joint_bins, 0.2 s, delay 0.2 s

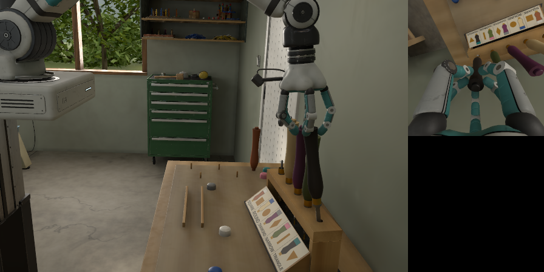R joints 8 43 76 -2 53 -30, 732 -105 1219, 12 -4 -99, 92 38 10, 38, tips 0 -21 144, 20 -7 144, 14 18 144, -23 29 148, -21 -9 144. Torso joints 938. Base. Camera 494 -889 1418, 1 96 -27, 100 -1 3

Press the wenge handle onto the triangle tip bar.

127 128 129 127 128 129 34 128 128 128 128 128 128 128 128 128 130 126 125 128 129 128 128 128 138 128
